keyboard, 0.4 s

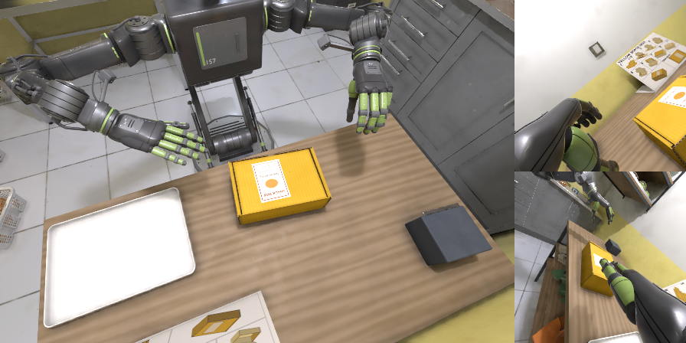R -215 500 316, 25 97 -4, 96 -25 -14, 30, tips 55 104 75, 27 144 97, 4 153 103, -17 145 98, -40 124 85. L 243 446 367, -2 83 -56, 4 56 83, 73, tips 15 -3 124, 21 -90 125, 4 -91 125, -13 -91 122, -27 -89 109. Base. Camera 1447, 1 89 46, 100 -1 0

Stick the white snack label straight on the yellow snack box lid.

R> a1 r1
